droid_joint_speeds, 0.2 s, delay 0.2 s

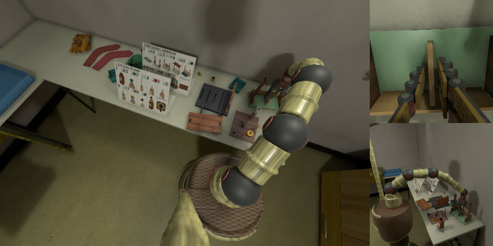R joints 34 54 23 54 1 50 -29, 649 -419 68, -1 2 -100, 11 99 2, 18. Torso joints 318. Base. Head 2 67. Camera 39 187 986, 39 1 -92, 3 -100 0

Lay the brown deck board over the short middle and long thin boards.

[0.06, -0.47, 0.11, 0.38, 0.00, -0.02, -0.06, 0.86, 0.000, 0.000, 0.000, 0.00, 0.00, 0.00]
